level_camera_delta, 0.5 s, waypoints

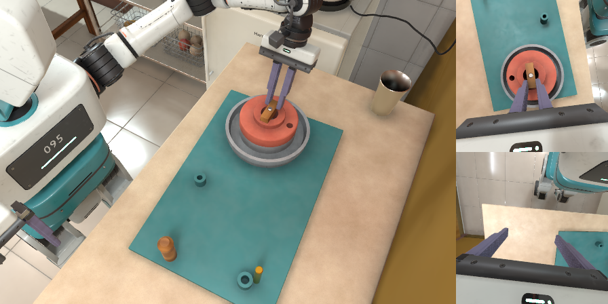R -348 614 156, 0 100 0, 55 0 84, 128. L 121 706 612, -15 96 -24, -86 -1 50, 21. Camera 1837, 0 84 54, 100 0 0

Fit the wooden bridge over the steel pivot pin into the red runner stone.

R501500500500500500500 L500510500502500500479
